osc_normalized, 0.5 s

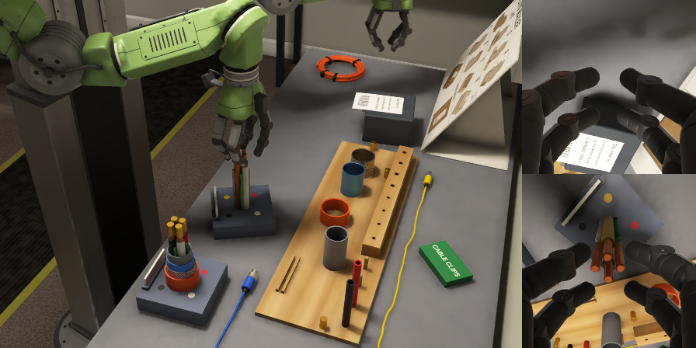R 331 -14 966, 0 -1 -100, 9 100 0, 26, tips 18 -21 147, 18 21 147, -18 21 146, -18 -20 146. L 354 575 957, 0 -1 -100, 82 58 0, 15, tips 18 16 147, 18 -15 147, -18 -15 147, -18 15 147. Base. Camera 871 -772 1626, -44 66 -61, 83 55 0

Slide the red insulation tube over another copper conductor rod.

[0.329, -0.078, 0.174, 0.005, -0.003, 0.275, 0.59, 0.000, 0.000, 0.000, 0.000, 0.000, 0.000, 0.000, 0.000, 0.000, 0.000, 0.000, 0.000, 0.000, 0.000, 0.000, 0.000, 0.000, 0.000, 0.76, 0.000, 0.000, 0.000, 0.000, 0.000, 0.000, 0.000, 0.000, 0.000, 0.000, 0.000, 0.000, 0.000, 0.000, 0.000]
